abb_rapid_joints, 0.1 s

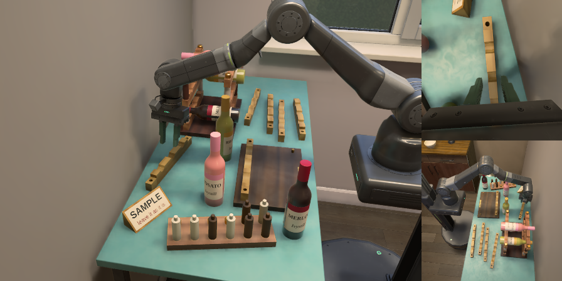R joints -5 66 45 11 66 102, 761 37 97, 4 19 -98, 98 -20 0, 36. Torso joints 486. Base. Camera 452 985 757, 15 -82 -55, -98 -19 1
MoveAbsJ [-4.9,66.2,44.8,11.5,66.2,102.2], vmax, fine, tool0;
g_MoveTo 35.7;
Set_torso [485.5];
Set_base [0.0,0.0,0.0];

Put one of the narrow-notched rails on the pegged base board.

MoveAbsJ [-4.9,66.5,45.0,11.5,65.7,102.1], vmax, fine, tool0;
Set_base [-0.1,0.2,0.0];
